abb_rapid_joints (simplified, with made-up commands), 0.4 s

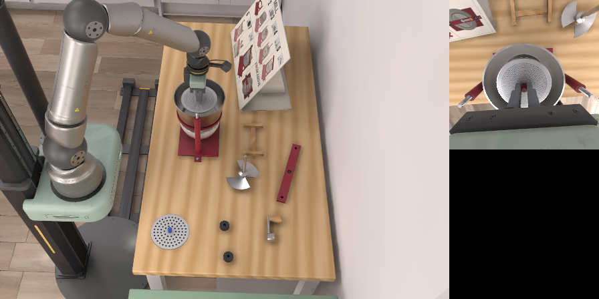R joints -52 19 -15 113 6 48 33, 392 283 183, 0 0 -100, 0 -100 0, 12. Torso joints 522. Base. Camera 464 -736 1350, 1 57 -82, 100 2 3
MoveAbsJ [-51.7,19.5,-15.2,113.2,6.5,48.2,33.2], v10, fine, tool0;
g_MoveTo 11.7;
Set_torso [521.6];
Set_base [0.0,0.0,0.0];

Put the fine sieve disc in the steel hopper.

MoveAbsJ [-51.6,20.0,-15.0,113.4,6.6,47.4,33.0], v10, fine, tool0;
g_MoveTo 0.0;
Set_base [0.0,0.3,0.0];
